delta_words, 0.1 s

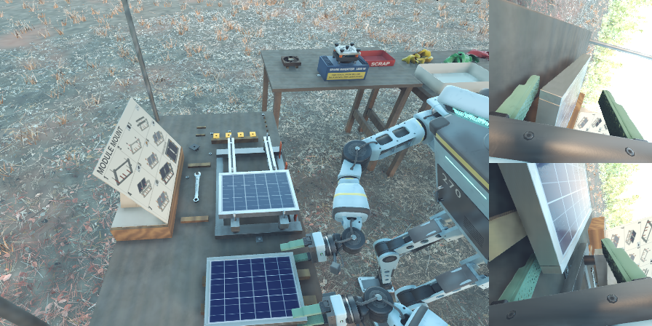R 133 789 411, -96 27 -6, -27 -96 -3, 79. L 144 789 225, -96 27 -7, -27 -96 -2, 79. Base. Camera 1643, 0 69 73, 100 0 0

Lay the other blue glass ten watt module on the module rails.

R left 2 down 1 near 1 tipaway 0 L left 3 down 1 B500500500
